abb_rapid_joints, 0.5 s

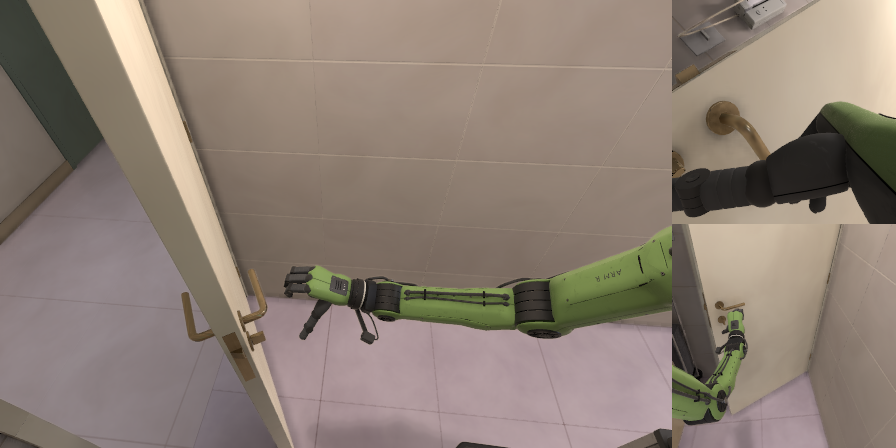R joints 12 16 65 27 4, 653 -292 1039, 92 -12 -38, 40 17 90, 38, tips 92 -14 92, 20 38 112, 5 40 110, -10 36 95. Torso joints 883. Camera 482 115 1686, 10 -69 -72, -99 -12 -2
MoveAbsJ [11.5,15.7,65.2,27.0,3.6], vmax, fine, tool0;
g_MoveTo 38.3;
Set_thumb [92.5,-14.1,91.8];
Set_index [20.1,38.5,111.9];
Set_middle [5.2,40.0,109.8];
Set_ring [-9.9,36.2,95.0];
Set_torso [883.1];

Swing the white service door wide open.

MoveAbsJ [13.0,-3.0,61.3,27.8,-43.5], vmax, fine, tool0;
g_MoveTo 29.0;
Set_thumb [112.0,-4.0,68.5];
Set_index [20.2,38.3,111.7];
Set_middle [5.5,40.3,109.9];
Set_ring [-9.9,39.0,105.0];
